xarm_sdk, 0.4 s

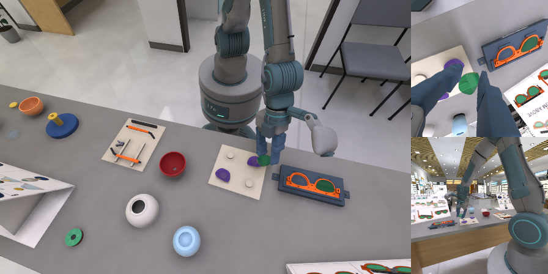R 420 362 81, 31 27 -91, 30 88 37, 35. Base. Camera 761 366 644, -45 -33 -83, -54 84 -5
arm.set_servo_cartesian([419.5, 362.0, 81.5, 158.2, 11.1, 156.5])
arm.set_gripper_position(331)
base.move(0.0, 0.0, 0.0)

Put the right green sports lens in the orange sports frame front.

arm.set_servo_cartesian([420.2, 433.4, 72.6, 162.1, -1.5, 127.6])
arm.set_gripper_position(244)
base.move(0.0, 0.1, 0.0)
